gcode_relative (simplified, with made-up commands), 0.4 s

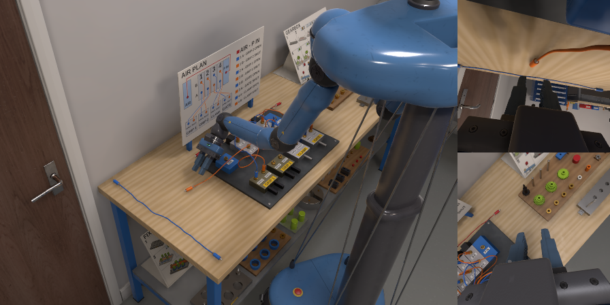R 572 -176 365, 56 -10 -82, -15 -99 2, 24. L 383 528 69, -41 64 -64, -84 -54 1, 24. Base. Camera -840 854 1279, 70 -26 -66, -33 -94 2

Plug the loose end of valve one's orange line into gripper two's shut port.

T2 G91 G1 X-2.1 Y3.9 Z-2.4 A0.2 B0.0 C-1.9 S24.4
